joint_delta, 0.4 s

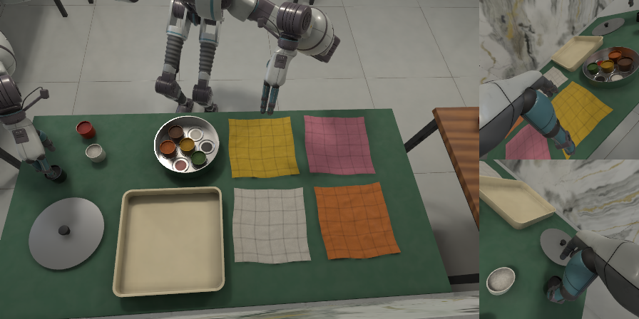R joints 137 48 -99 94 85 -53 20, 869 -173 927, 1 1 -100, 87 49 1, 52, tips 21 8 153, 21 108 154, 9 54 93. L joints 27 65 50 136 79 -103 26, 478 480 1011, 0 0 -100, -100 0 0, 119, tips 21 13 152, 30 -130 154, 6 -130 154. Torso joints 287. Base. Camera 1148 477 1850, -43 -5 -90, -22 97 5

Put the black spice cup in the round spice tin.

R475511507471507513455502t500498500i500501500m500500499 L499499500500500500500500 B500500500
